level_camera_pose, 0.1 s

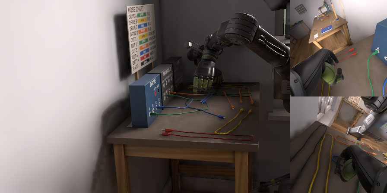R 369 480 1943, 9 98 17, 89 0 -46, 0, tips 18 36 107, 20 50 108, 7 45 63, -10 43 55, -22 42 51. L 181 366 1381, -23 97 7, 30 0 95, 9, tips 18 -30 107, 18 -64 108, 7 -43 74, -10 -40 66, -21 -39 59. Base. Camera 504, -2 26 97, 100 7 0
R592620736509598517589500454000t500500500i500500500m500500500r500500500l500500500 L545592595477597507530500595009t500500500i500500500m500500500r500500500l500500500 B500500500

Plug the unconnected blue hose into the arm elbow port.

R594621742509598517590500456000t502517490i503485488m500499501l501499500 Lt499501499m500499499l501500500
